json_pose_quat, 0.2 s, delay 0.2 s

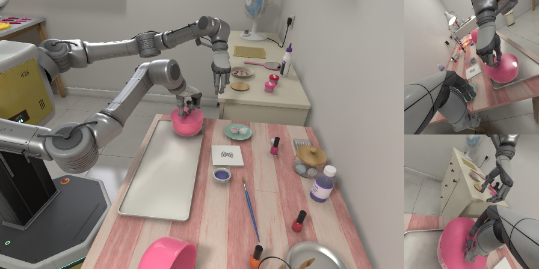R 652 205 88, 0 0 -100, 51 86 0, 1, tips 18 38 122, 19 62 123, 7 48 73, -11 44 65. L 734 369 132, -1 0 -100, -41 91 0, 39, tips 14 -23 134, 26 -78 135, 7 -78 135, -11 -43 72. Base. Camera 890 -590 608, -17 78 -60, 97 24 3
{"right": {"position": [0.652, 0.205, 0.088], "rotation": [0.001, -0.262, -0.965, 0.001], "gripper": 0.001, "thumb": [0.018, 0.038, 0.122], "index": [0.019, 0.062, 0.123], "middle": [0.007, 0.048, 0.073], "ring": [-0.011, 0.044, 0.065]}, "left": {"position": [0.734, 0.369, 0.132], "rotation": [0.003, 0.210, -0.978, 0.000], "gripper": 0.039, "thumb": [0.014, -0.023, 0.134], "index": [0.026, -0.078, 0.135], "middle": [0.007, -0.078, 0.135], "ring": [-0.011, -0.043, 0.072]}, "base": [0.000, 0.000, 0.000]}

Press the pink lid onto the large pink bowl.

{"right": {"position": [0.652, 0.205, 0.076], "rotation": [0.002, -0.262, -0.965, 0.002], "gripper": 0.000, "thumb": [0.018, 0.043, 0.120], "index": [0.020, 0.059, 0.122], "middle": [0.007, 0.048, 0.074]}}
